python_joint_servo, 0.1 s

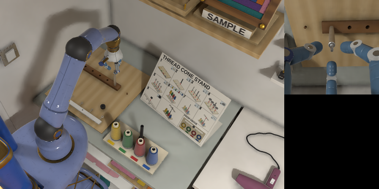R joints 1 35 14 91 -10 54 -43, 561 77 168, 1 0 -100, 52 85 1, 33, tips 0 -25 146, 21 12 145, -21 12 145. Torso joints 581. Base. Camera -275 -647 1439, 50 32 -80, 59 -81 4
arm.servo_j([0.021, 0.610, 0.243, 1.595, -0.171, 0.945, -0.745])
arm.gripper.move(0.033)
arm.move_thumb(0.000, -0.025, 0.146)
arm.move_index(0.021, 0.012, 0.145)
arm.move_middle(-0.021, 0.012, 0.145)
torso.move(0.581)
base.move(0.000, 0.000, 0.000)

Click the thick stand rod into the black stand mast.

arm.servo_j([0.017, 0.633, 0.238, 1.610, -0.178, 0.907, -0.739])
arm.gripper.move(0.028)
arm.move_thumb(0.000, -0.022, 0.147)
arm.move_index(0.020, 0.011, 0.147)
arm.move_middle(-0.019, 0.011, 0.147)
